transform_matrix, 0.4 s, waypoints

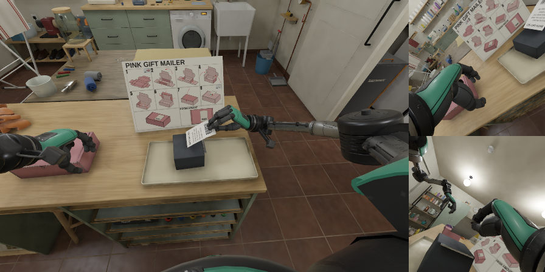R 482 -191 158, 15 94 -31, 6 30 95, 0, tips 15 43 124, 24 52 126, 8 53 125, -10 41 60, -22 40 54. L 452 196 183, 10 -4 -99, -93 35 -11, 50, tips 15 -14 124, 24 -79 126, 6 -79 125, -10 -40 66, -22 -39 60. Base. Head -19 46. Camera 88 -26 572, 64 -23 -73, -32 -95 1
right matrix: -0.987 0.058 0.149 0.482 0.159 0.305 0.939 -0.191 0.009 0.951 -0.310 0.158; gripper: 0.000; thumb: 0.015 0.043 0.124; index: 0.024 0.052 0.126; middle: 0.008 0.053 0.125; ring: -0.010 0.041 0.060; little: -0.022 0.040 0.054
left matrix: -0.350 -0.931 0.101 0.452 -0.937 0.348 -0.042 0.196 0.005 -0.109 -0.994 0.183; gripper: 0.050; thumb: 0.015 -0.014 0.124; index: 0.024 -0.079 0.126; middle: 0.006 -0.079 0.125; ring: -0.010 -0.040 0.066; little: -0.022 -0.039 0.060
base: 0.000 0.000 0.000
head: -0.328 0.798

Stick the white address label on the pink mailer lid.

right matrix: -0.981 0.068 0.182 0.483 0.194 0.302 0.933 -0.192 0.009 0.951 -0.309 0.161; thumb: 0.018 0.069 0.111; index: 0.020 0.038 0.119; middle: 0.004 0.039 0.117; ring: -0.010 0.041 0.059; little: -0.021 0.040 0.054
left matrix: -0.350 -0.931 0.100 0.452 -0.937 0.348 -0.042 0.195 0.004 -0.109 -0.994 0.183; index: 0.024 -0.080 0.125; little: -0.021 -0.039 0.060
head: -0.327 0.798
